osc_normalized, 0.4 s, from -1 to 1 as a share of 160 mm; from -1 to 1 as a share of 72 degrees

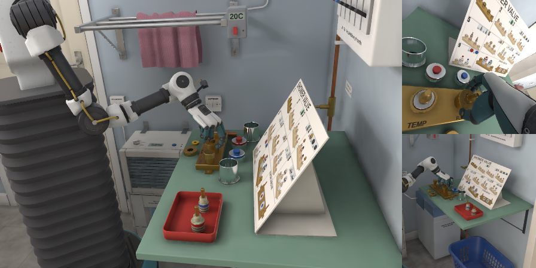R 462 -364 60, 0 1 -100, 45 -89 -1, 43, tips 16 18 124, 24 76 125, 6 76 125, -10 42 56, -22 41 51. Base. Camera 10 -1320 592, 36 83 -43, 90 -42 -7

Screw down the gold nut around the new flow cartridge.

[0.001, -0.004, -0.002, -0.001, 0.003, -0.630, 0.40, 0.000, 0.000, 0.000, 0.000, 0.000, 0.000, 0.000, 0.000, 0.000, 0.002, 0.011, -0.004, 0.000, 0.000, 0.000, 0.000, 0.000, 0.000]
